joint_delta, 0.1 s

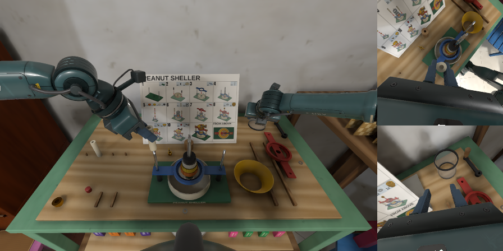R joints 97 40 -118 85 -128 53 83, 650 -281 142, 64 -20 -75, -29 -96 0, 48. L joints 115 51 -111 120 -80 52 5, 435 104 249, 24 -44 -87, -88 -48 0, 18. Torso joints 372. Base. Head 0 40. Camera 114 0 550, 77 0 -64, 0 -100 0

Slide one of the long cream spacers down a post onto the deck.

R477461493365556444434500 L501501501500501501500496 B500500500 E500500
